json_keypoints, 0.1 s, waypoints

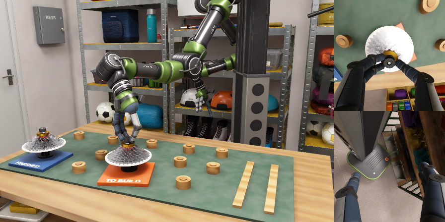R 92 -143 909, -4 56 -82, 63 65 42, 126, tips 0 -75 146, 12 74 147, -12 74 147. L 498 611 1034, 1 0 -100, -71 71 -1, 21, tips 0 21 145, 12 -18 146, -12 -17 146. Base. Camera 428 1541 1352, -6 -97 -24, -100 7 -2
{"right": {"points": [96.8, -210.3, 1007.9, 45.8, -190.4, 878.6, 137.9, -94.7, 939.5], "thumb": [0.0, -74.9, 145.6], "index": [11.5, 73.7, 146.7], "middle": [-11.5, 73.7, 146.7]}, "left": {"points": [497.1, 610.9, 1154.4, 483.2, 625.4, 1034.3, 512.6, 596.2, 1034.5], "thumb": [0.0, 21.3, 144.9], "index": [11.5, -17.6, 146.2], "middle": [-11.5, -16.8, 146.1]}, "base": [0.0, 0.0, 0.000]}

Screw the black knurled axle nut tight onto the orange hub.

{"right": {"points": [97.0, -210.5, 1007.0, 45.9, -190.4, 877.7, 138.0, -94.8, 938.6], "index": [11.5, 73.6, 146.8], "middle": [-11.5, 73.6, 146.8]}, "left": {"points": [496.6, 611.9, 1154.9, 479.3, 621.3, 1034.8, 515.1, 602.4, 1035.0], "thumb": [0.0, 22.3, 144.9], "index": [11.5, -18.6, 146.1], "middle": [-11.5, -17.9, 146.1]}, "base": [-0.1, 0.1, 0.000]}
